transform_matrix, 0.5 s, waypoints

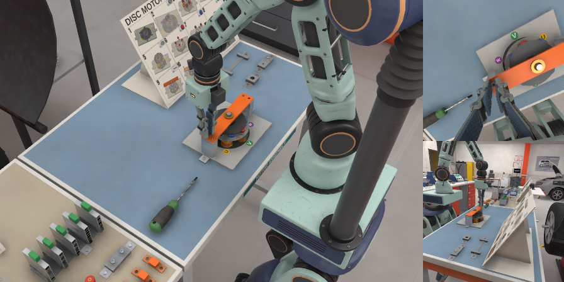R 354 6 101, -1 0 -100, -21 -98 0, 9. Base. Camera -149 731 1039, 37 -55 -75, -82 -57 1
matrix: 0.977 -0.215 -0.005 0.354 -0.215 -0.977 0.003 0.006 -0.006 -0.002 -1.000 0.101; gripper: 0.009
base: 0.000 0.000 0.000

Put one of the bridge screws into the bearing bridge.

matrix: 0.493 -0.870 -0.002 0.356 -0.870 -0.493 -0.001 0.006 -0.001 0.002 -1.000 0.101; gripper: 0.000
